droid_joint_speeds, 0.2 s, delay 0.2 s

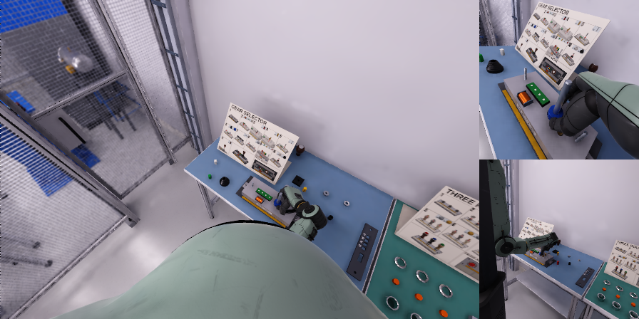R joints 39 -1 91 40 -70 -37, 507 -141 913, 6 34 -94, 100 -4 5, 16, tips 19 31 149, 20 80 150, 8 54 75, -13 51 67. Torso joints 843. Base. Camera 102 8 1813, 58 6 -81, 11 -99 0

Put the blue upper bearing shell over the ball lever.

[0.00, 0.00, 0.00, 0.00, 0.00, 0.00, 0.85, -0.003, -0.020, 0.005, -0.003, 0.028, 0.005, 0.000, 0.000, 0.000, 0.000, 0.000, 0.000, 0.000, 0.000, 0.000, 0.00]
